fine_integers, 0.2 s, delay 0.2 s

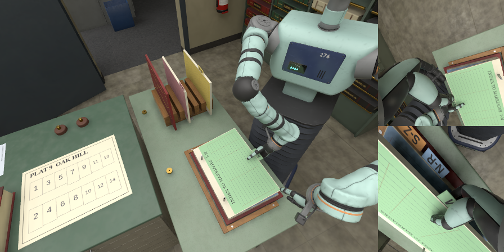R 381 -49 897, 84 -50 -20, -17 10 -98, 8, tips 13 29 104, 18 50 106, 4 50 107. L 547 126 1108, -20 -76 -62, 18 -65 74, 30, tips 12 -18 104, 17 -60 105, 3 -60 105. Base. Camera 860 62 1736, -45 -43 -78, -60 80 -9
38108,-4856,89679,-10135,17726,-14512,825,1279,2914,10381,1807,4980,10602,354,5019,10658,54659,12608,110826,22554,1002,-3282,2958,1246,-1829,10417,1749,-6048,10505,348,-6044,10503,0,0,0

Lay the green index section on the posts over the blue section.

36329,-3810,88885,-11253,19575,-12751,1993,1270,2228,10367,1785,5627,10478,393,5681,10515,54509,12699,110901,22567,999,-3267,2955,1247,-1791,10407,1745,-6014,10509,350,-6063,10509,-3,0,5
